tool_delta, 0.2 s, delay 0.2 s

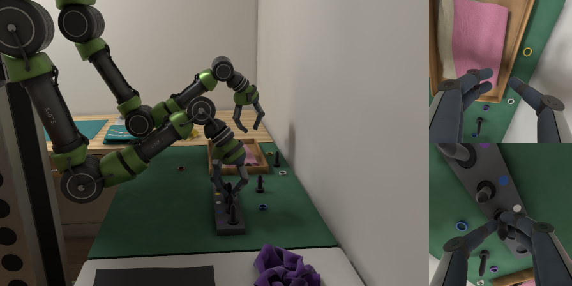R 32 453 899, 2 100 6, -94 0 35, 5, tips 0 -12 145, 12 9 146, -12 11 146. L 119 381 1262, 12 99 1, 97 -12 20, 23, tips 0 20 145, 12 -19 146, -12 -20 146. Base. Camera 509, -1 33 94, 100 2 0

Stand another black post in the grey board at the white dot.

R500500509500500500495t500504499i500498499m500494498 L500500500500500500501t500501500i500500500m500499500 B500500500
